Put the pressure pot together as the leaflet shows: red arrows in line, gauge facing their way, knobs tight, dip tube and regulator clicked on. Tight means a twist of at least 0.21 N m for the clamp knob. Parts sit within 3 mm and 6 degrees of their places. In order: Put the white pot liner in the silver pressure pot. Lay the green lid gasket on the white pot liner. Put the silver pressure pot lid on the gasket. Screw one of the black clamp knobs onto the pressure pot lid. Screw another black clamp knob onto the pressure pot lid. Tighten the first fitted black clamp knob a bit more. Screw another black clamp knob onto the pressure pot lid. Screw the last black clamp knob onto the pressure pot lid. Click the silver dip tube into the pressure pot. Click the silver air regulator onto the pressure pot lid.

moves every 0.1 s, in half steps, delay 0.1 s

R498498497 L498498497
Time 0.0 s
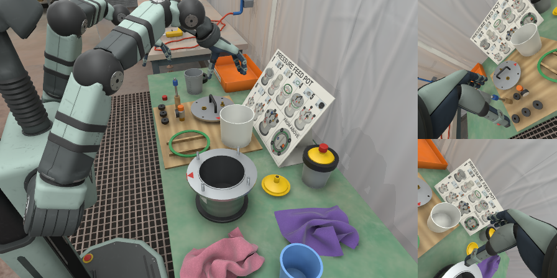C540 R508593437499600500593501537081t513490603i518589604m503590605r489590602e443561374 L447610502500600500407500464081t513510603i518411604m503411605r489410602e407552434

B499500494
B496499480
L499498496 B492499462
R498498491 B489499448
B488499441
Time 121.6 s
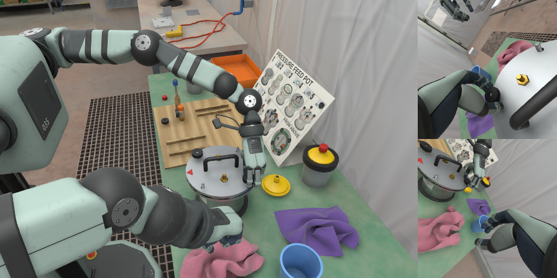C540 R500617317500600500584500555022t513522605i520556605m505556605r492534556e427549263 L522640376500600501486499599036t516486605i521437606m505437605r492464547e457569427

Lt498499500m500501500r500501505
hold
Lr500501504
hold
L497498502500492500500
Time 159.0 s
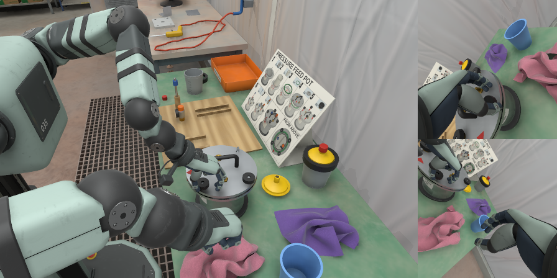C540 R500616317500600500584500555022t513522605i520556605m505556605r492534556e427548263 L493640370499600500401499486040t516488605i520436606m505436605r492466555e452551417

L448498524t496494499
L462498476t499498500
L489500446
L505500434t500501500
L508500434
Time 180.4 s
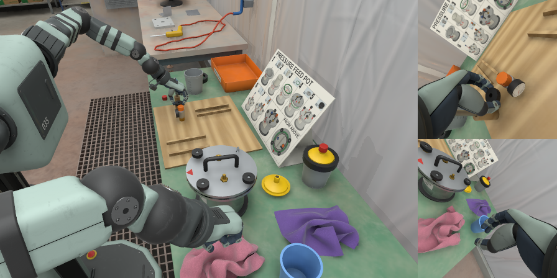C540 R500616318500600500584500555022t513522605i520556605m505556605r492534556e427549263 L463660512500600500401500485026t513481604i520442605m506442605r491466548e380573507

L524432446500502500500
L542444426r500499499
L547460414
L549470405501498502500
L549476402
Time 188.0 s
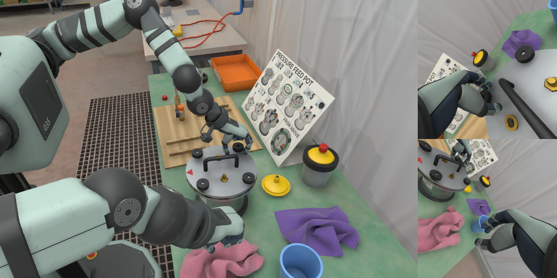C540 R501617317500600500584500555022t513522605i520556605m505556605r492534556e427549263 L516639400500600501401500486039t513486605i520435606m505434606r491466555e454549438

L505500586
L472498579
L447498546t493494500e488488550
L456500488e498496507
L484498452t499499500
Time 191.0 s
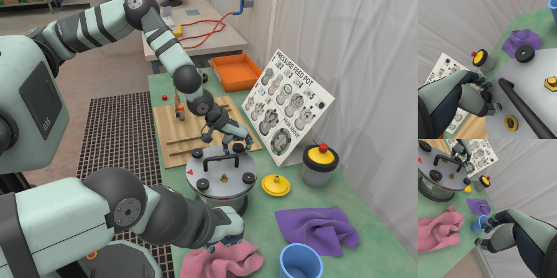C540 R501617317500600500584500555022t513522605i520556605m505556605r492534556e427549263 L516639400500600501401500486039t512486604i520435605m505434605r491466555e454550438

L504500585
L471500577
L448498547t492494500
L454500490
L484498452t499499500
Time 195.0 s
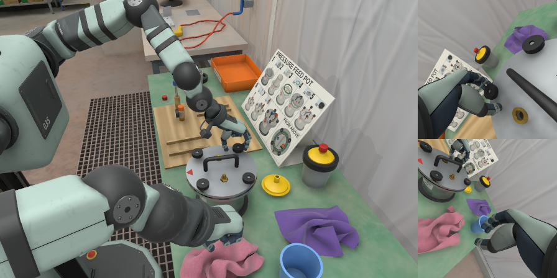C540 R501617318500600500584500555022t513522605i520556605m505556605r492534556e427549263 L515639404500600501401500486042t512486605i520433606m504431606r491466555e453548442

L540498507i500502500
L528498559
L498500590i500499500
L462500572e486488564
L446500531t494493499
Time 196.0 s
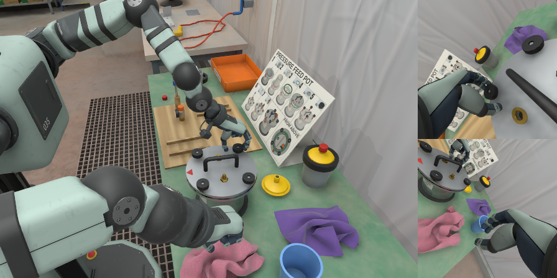C540 R501617317500600500584500555022t513522605i520556605m505556605r492534556e427549263 L515639404500600501401501486042t512486605i520433605m504431606r491466555e453549443

L540500510i500502500m501505499
L526498561
L497500588m501500500
L463498571m500499500
L447498533t492493499
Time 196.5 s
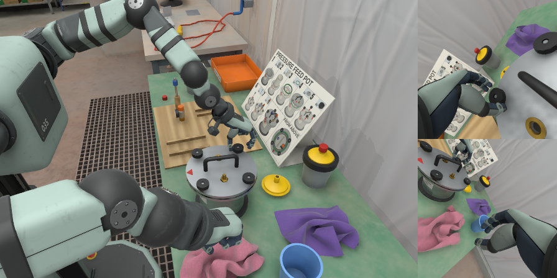C540 R500617317500600500584500555022t513522605i520556605m505556605r492534556e427549263 L519640412500600501401500486041t516490605i520436605m506436605r491466555e453550444

L463498478t498497499e500498497
L492498446t500499500
L505500434
L509498426497500500500i501501500
L519500463498494501500i503507500m500501500
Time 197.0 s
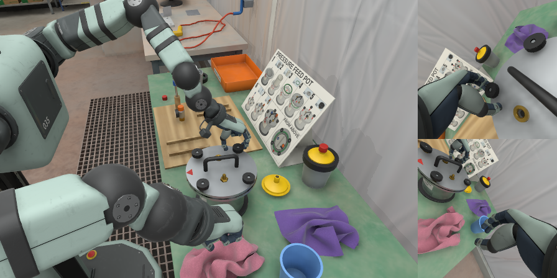C540 R500616318500600500584500555022t513522605i520556605m505556605r492534556e427549263 L514639407501600501401501485041t512486604i518429605m505434605r491466555e453549443

L527498509500486500500m501506500
L514498535500482500500i501500500
L490500533500482500500m500501500
L486500521
Lm500499500
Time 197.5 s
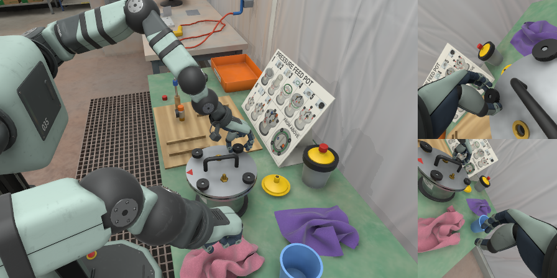C540 R500616317500600500584500555022t513522605i520556605m505556605r492534556e427549263 L518640406500600500404500474037t513486605i520436605m506436605r491466555e454551438

hold
hold
hold
L497498502
hold
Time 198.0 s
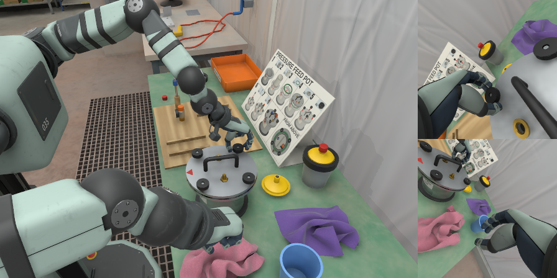C540 R500617317500600500584500555022t513522605i520556605m505556605r492534556e427549263 L517640406500600501404500472038t513486605i520435605m505435605r491466555e454551439

hold
hold
hold
L497498500
L499498498
L497498500
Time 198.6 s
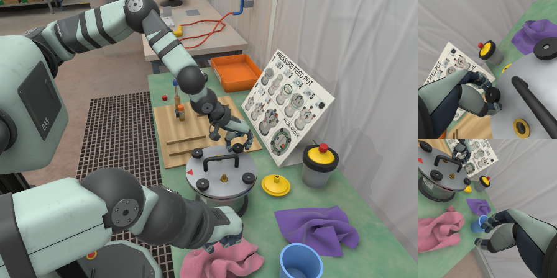C540 R500617317500600500584500555022t513522605i520556605m505556605r492534556e427549263 L517640407500600501404500472038t513486605i520435605m505435605r491466555e454551438

hold
hold
hold
Lt500496500i499503500m500504500
Lt500495500i499505500m500505500
Lt500495500i500505500m500505500
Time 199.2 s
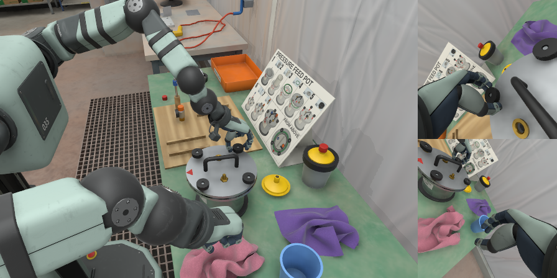C540 R500617317500600500584500555022t513522605i520556605m505556605r492534556e427549263 L517640406500600501404500472035t513484605i520437605m505437605r491466555e454551438

Lt500495500i500505500m500505500
Lt500500499i500504500m500505500
Lt500501500i500502500m500500499
Lt501488498i499504499m500505498r500500499
L496500501t502476494i499509498m499510496r500500498
Lt503469489i498513496m499514495
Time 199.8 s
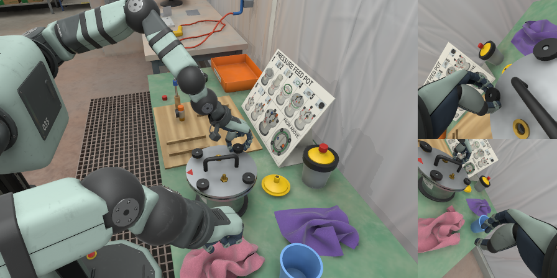C540 R500617317500600500584500555022t513522605i520556605m505556605r492534556e427549263 L517640406500600501404500472027t513481605i520442605m506441605r491466555e454551438

Lm499514495r500500498
Li498515496m500516494r500500498
Lr500500498
Lt502472489r500500498
hold
Lr500500498
hold
hold
Lr500499498
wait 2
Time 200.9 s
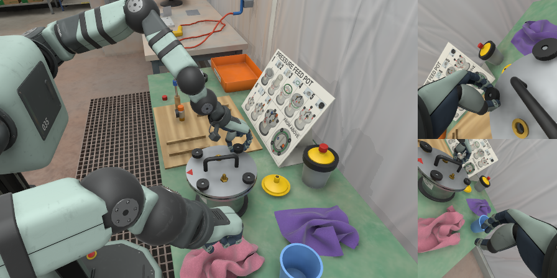C540 R500617317500600500584500555022t513522605i520556605m505556605r492534556e427549263 L517640406500600501404500472025t513479605i519442605m506441605r491466549e454551438

hold
Lr500499499
L498500504
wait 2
L498500504500508500500
L497500502500522500500
L497500502499534498500
L497500502498538501500
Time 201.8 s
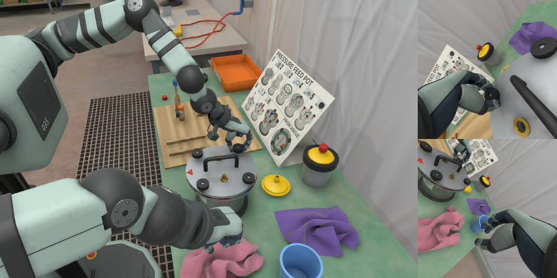C540 R500617317500600500584500555022t513522605i520556605m505556605r492534556e427549263 L517640406500600501403500477025t514479605i519442605m506442605r491464547e454550440

L497500502498540501500t498471488i499515495m499514495
L496500501500540500500
L494500499500538500500t493471489m500512496
L496500501500540500500
L496500501498534501500t491472489
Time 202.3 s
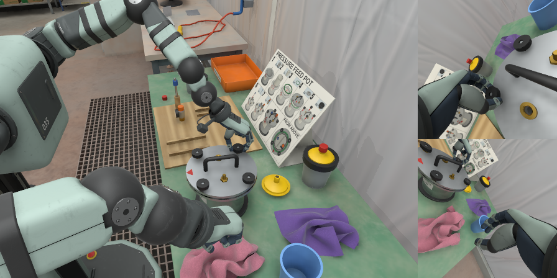C540 R500617317500600500584500555022t513522605i520556605m505556605r492534556e427549263 L517640407500600501401500514024t519479604i519441605m504443605r491464547e452548449

L496500501498524501500
L496500501500518500500
L496500501500516500500t489472489m501513495e500510513
L496500501500514500500
L496500501498514501500
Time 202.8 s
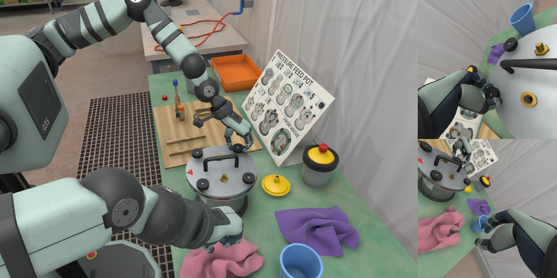C540 R500616317500600500584500555022t513522605i520556605m505556605r492534556e427549263 L517640407501600501406500535024t517479604i520441605m504443605r491464547e451548453

L496500498498520501500
L496502498500530500500
L493500498500532500500
L493500498498526501500
L497498500500494500500
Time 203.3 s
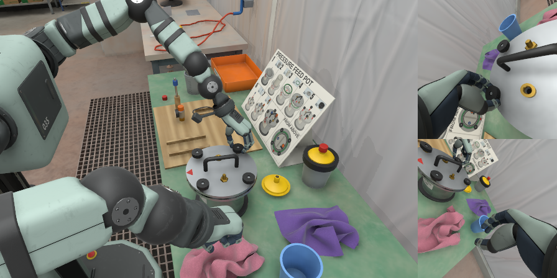C540 R500617317500600500584500555022t513522605i520556605m505556605r492534556e427549263 L517639407501600501415501552024t514479604i520440605m505443605r491464547e450549456

Lt502475491i498518495m500510496
Lt508482493i498519494
Lt511483494m499509496
Lt512483494
L496498501500500500500t513482494
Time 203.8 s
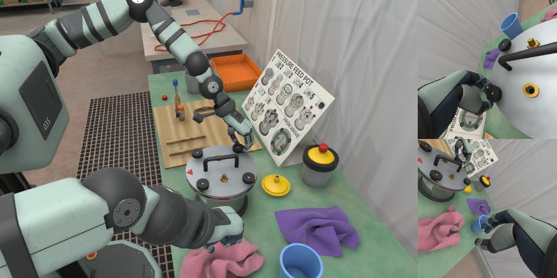C540 R501617317500600500584500555022t513522605i520556605m505556605r492534556e426549263 L518640408501600501413501549014t501471601i522442605m505447604r491464547e450549456

Lt514482494i496518494
Lt514481493
Lt514478492i496522493m500509497
Lt511483495i497517495m500507498
Lt504494499i499505499m500502499
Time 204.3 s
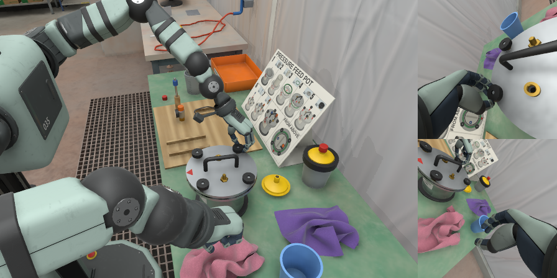C540 R500617317500600500584500555022t513522605i520556605m505556605r492534556e427549263 L519640408502600501413501549013t504472602i522443605m505449604r491464547e450549456

Lt499500500i499499500m500499500
Lt499500500m500498500
L493498498t500501500i500499500
Lm500499499
Lt502503499i500498499m500497499
Lt505510501i499494499m500492500r500501502
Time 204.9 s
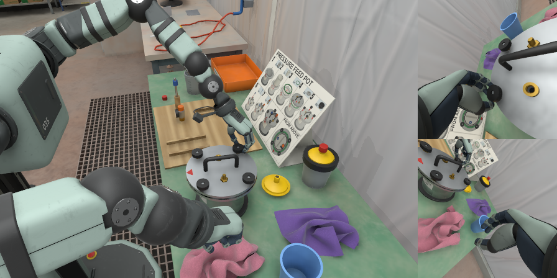C540 R500617317500600500584500555022t513522605i520556605m505556605r492534556e427549263 L518639408502600501413501549018t502473602i522439606m505446604r491464547e450549456

Lt509515501i499490499m500488500r500501504
Lt511516502i498493500m500488501r500501504
Lt507508501i499498500m500495501r500501505
Lt502501501i499502501r500501504
Li500504501r500501504
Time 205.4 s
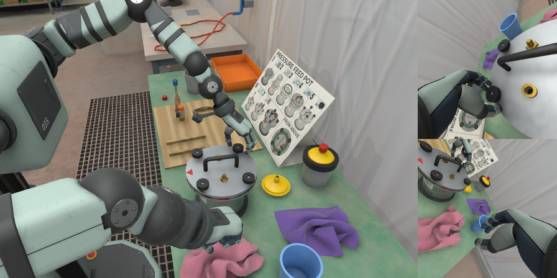C540 R500616317500600500584500555022t513522605i520556605m505556605r492534556e427549263 L518639407501600501413501550044t512489604i520430605m505433604r492465551e450549455

Li500503500r500500502
L497498502500498500500
L494498499500486500500t500499500
L492498496500472500500
L494498495499466498500
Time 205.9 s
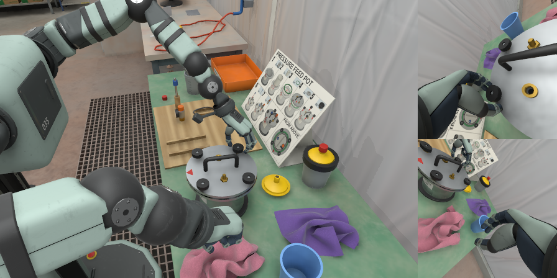C540 R500617317500600500584500555022t513522605i520556605m505556605r492534556e427549263 L517640407501600501411500546041t512488605i520435605m505434605r492466555e450549455

L496498498498464501500
L496498501498464501500
L496500501500464500500
L494500499500464500500
L496498498500462500500
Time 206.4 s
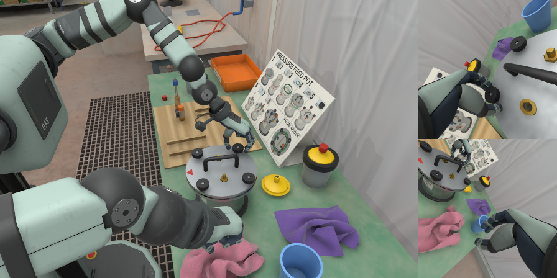C540 R500617317500600500584500555022t513522605i520556605m505556605r492534556e427549263 L517640407500600500401500514041t512487604i520434605m505434605r492466555e451548449

L497498500500462500500
L497498500500464500500
L496498501500466500500
L494498499500468500500
L496500501500480500500
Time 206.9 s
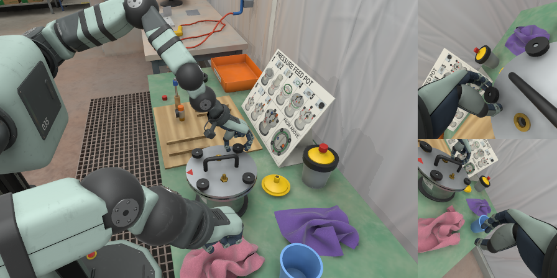C540 R500617317500600500584500555022t513522605i520556605m505556605r492534556e427549263 L516640406500600500402500481041t512487604i520434605m505434605r492466555e453549441

hold
hold
hold
hold
L497498500
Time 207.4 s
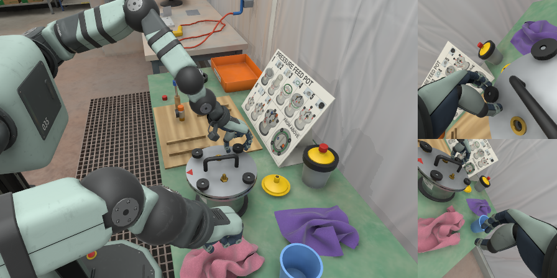C540 R500616317500600500584500555022t513522605i520556605m505556605r492534556e427549263 L516640406499600500404499472041t512487604i520434605m505434605r492466555e454550438

hold
hold
L502498503t500498500i500502500m500501500
L505498504t500495500i500505500m500505500
hold
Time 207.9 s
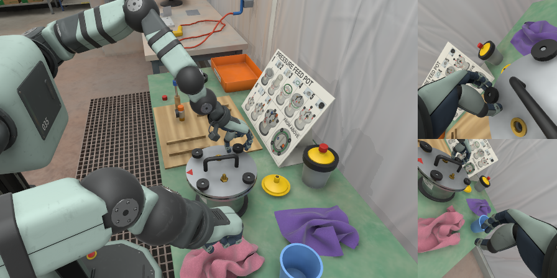C540 R500617317500600500584500555022t513522605i520556605m505556605r492534556e427549263 L517640406499600500404499472039t512486604i520435605m505434605r492466555e454550438

L500498503t500495500i500505500m500505500
Lt500496500i500504500m500505500
Lt500496500i500504500m500505500
Lt500501500i500504500m501500500
Lt500495499i499501500m500502499
Lt501483496i499506499m500507498r500500498
Lt503473492i498511497m499512496
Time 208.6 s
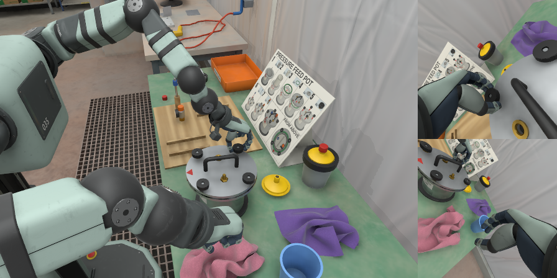C540 R500617317500600500584500555022t513522605i520556605m505556605r492534556e427549263 L517640406499600500404499472029t512483605i520442605m505440605r492466555e454550438

Lt502479494i499509498m500510497r500500497
Lt502479493i499510497m500511496
Lr500500498
Lt502479494r500500498
Lr500500498
L500498503
Lr500499498
Lt503476492i498510497m500511496r500499498
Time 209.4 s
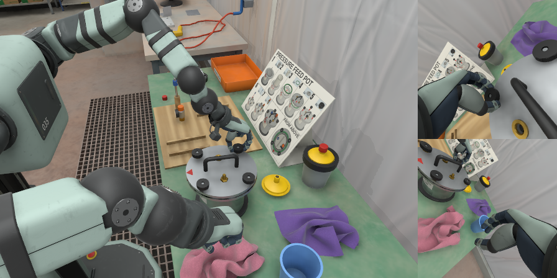C540 R500616317500600500584500555022t513522605i520556605m505556605r492534556e427549263 L517640406499600500404499472026t512481604i520444605m505442605r492466550e454550438

Lt503473491i498511497m500512496
Lt504470489i498513496m500514495r500499498
L497498502500508500500
L497498502500522500500r500499499e498502527
L497498502500534500500
L497498502499536498500
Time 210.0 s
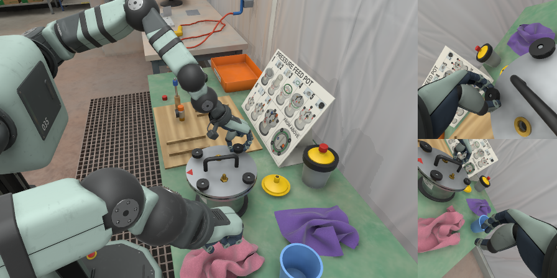C540 R500617317500600500584500555022t513522605i520556605m505556605r492534556e427549263 L517640406499600500402499482025t515480604i520444605m505442605r492464547e454550441

L497498500499538498500
L496498498500538500500t497470489
L496498498498538501500
L496500498498538501500
L496500501500532500500t493472489
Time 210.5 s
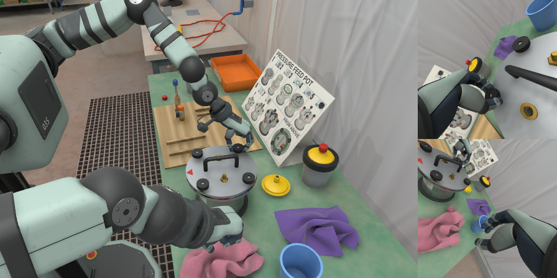C540 R500617317500600500584500555022t513522605i520556605m505556605r492534556e427549263 L517639406500600500401500516023t520479604i520443605m505443605r492464547e452549449

L496498501500522500500
L497500502500514500500t491473489
L498500504500512500500
L498498504500514500500
L498498504500514500500t489473489
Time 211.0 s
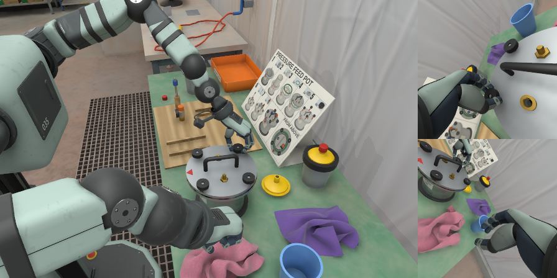C540 R500616317500600500584500555022t513522605i520556605m505556605r492534556e427549263 L517639406500600500406500533022t520478604i520444605m505443605r492464547e451548452

L498500504500514500500
L498500504500514500500t487474489
L498500504500514500500
L500498510500512500500
L502498513500512500500t490475489i499506498m500515494
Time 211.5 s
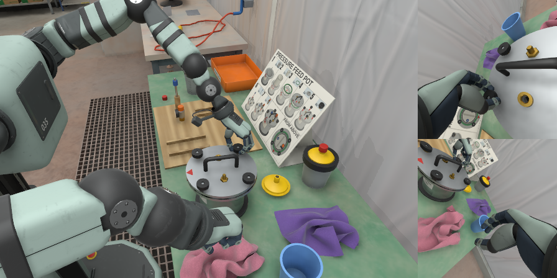C540 R500617317500600500584500555022t513522605i520556605m505556605r492534556e427549263 L516640405500600500410500545019t517476604i520448604m505442605r492464547e451549453

L502500513500512500500
L502498513500516500500
L498500504500498500500t488476489
hold
hold
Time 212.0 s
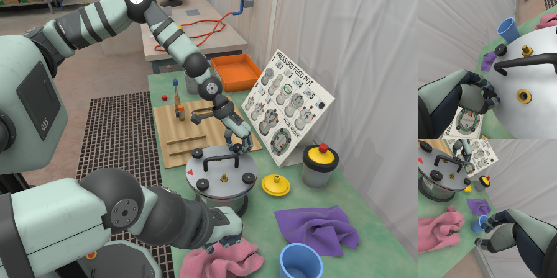C540 R500616317500600500584500555022t513522605i520556605m505556605r492534556e427548263 L516640404499600499413499550016t514475603i519451603m506442605r492464547e450549454

Lt492479491i500501500m498516493
L507498512
hold
L498500504500500500500t495479492i499504499m499515494
hold
hold
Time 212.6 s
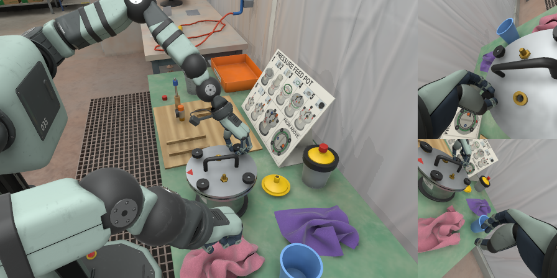C540 R500616317500600500584500555022t513522605i520556605m505556605r492534556e427548263 L515640403499600499413499550014t511474603i519453603m505442605r492464547e451549454

Lt497478491i500504498m499519492
L498498501500500500500
hold
hold
hold
L498498501500500500500
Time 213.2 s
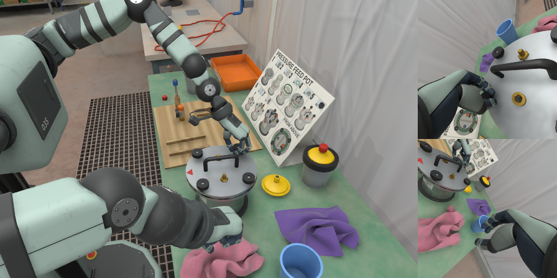C540 R500616317500600500584500555022t513522605i520556605m505556605r492534556e427548263 L515640403499600499414499550010t509473603i518459600m504442605r492464547e451549454

hold
Lt500478491m500520492
hold
Lt501479492
Lt500489497m501509497
Lt500500499m500500499
Lt499500500i500499500m500499500
Lt499500499
L497500502t499500500i500498501m500499500
Lt500500499i500498501m500499500
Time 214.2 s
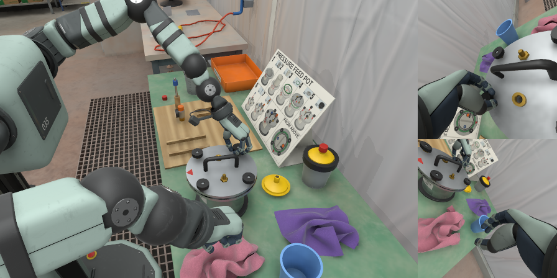C540 R500617317500600500584500555022t513522605i520556605m505556605r492534556e427549263 L515640403499600499414499550013t509475603i518459600m504441605r492464547e451549454

Lt500505500i501493502m500495500r500500501
Lt502511500i501485503m500491499r500501504
Lt503513501i501482504m500492500r500502505
Lt503508501i501485503m501496500r500502506
Li500491501m501500500
Lm501502500r500500503
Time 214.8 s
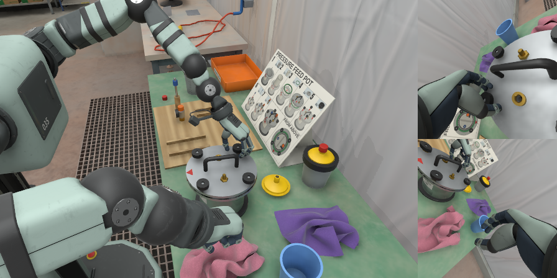C540 R500617317500600500584500555022t513522605i520556605m505556605r492534556e427549263 L515640403498600499414499550040t512487604i520438605m505432605r492466553e451549454

Li500498500m500502500r500500502
hold
L503482508502496499500i500499500
L509458516502494499500
L509454516500486497500
L506472511500474497500
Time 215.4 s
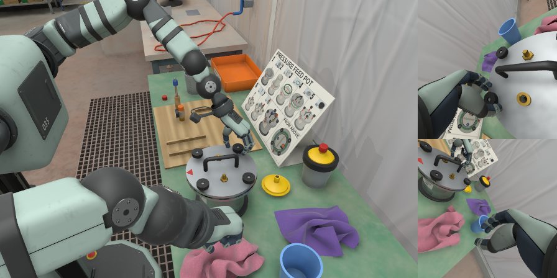C540 R500617317500600500584500555022t513522605i520556605m505556605r492534556e427549263 L516636404499600500413499548041t512488604i520435605m505434605r492466555e450546454

L501488504500468500500
L498494501500466500500
L498494504502464499500
L499496506502464499500
L500496507500462497500
